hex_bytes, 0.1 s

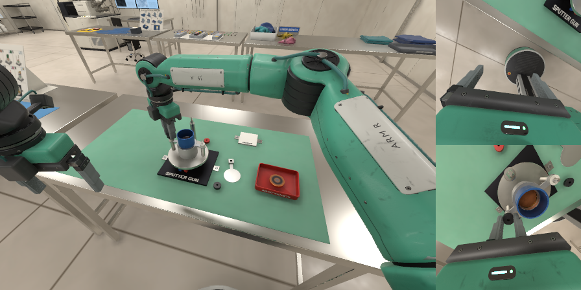R -163 365 458, 0 100 0, 69 0 -72, 23. L -306 297 199, 0 100 0, 100 0 3, 110. Camera 504, 0 68 74, 100 0 0

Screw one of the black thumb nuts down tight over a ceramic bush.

80380480280B7EEA69FFF800800800800800800000
